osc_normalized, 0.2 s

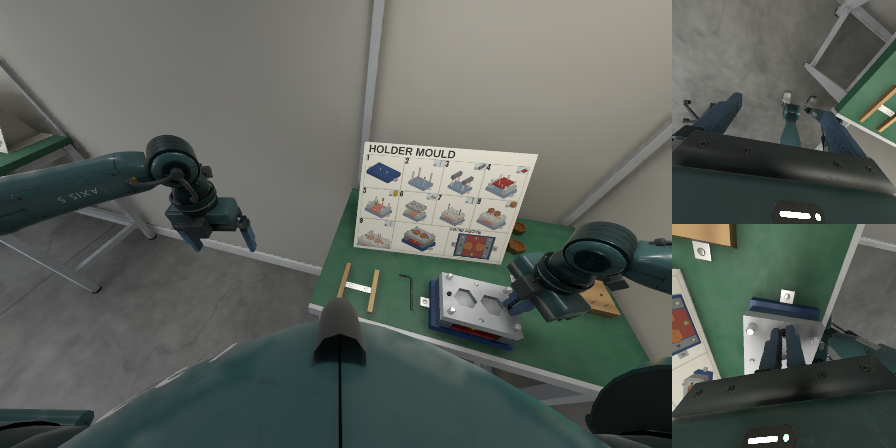R 301 -371 87, 0 -1 -100, -99 -12 0, 8. L 400 248 161, 0 0 -100, 0 -100 0, 110. Base. Camera 108 1 555, 67 1 -74, 1 -100 0

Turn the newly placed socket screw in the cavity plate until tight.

[0.000, 0.000, 0.000, 0.000, 0.000, 0.000, 0.58, 0.000, 0.000, 0.000, 0.000, 0.000, 0.000, -1.00, 0.000, 0.000, 0.000]
